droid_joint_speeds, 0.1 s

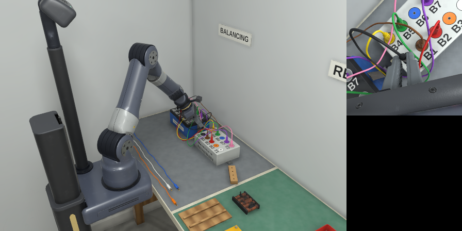R joints -28 43 91 -50 39 98, 561 148 132, 48 -29 -83, -52 -85 0, 11. Torso joints 550. Base. Camera -210 -995 966, 41 77 -49, 87 -49 -4

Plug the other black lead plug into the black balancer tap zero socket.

[0.00, 0.00, 0.00, 0.00, 0.00, 0.00, 1.00, 0.000, 0.000, 0.000, 0.00]
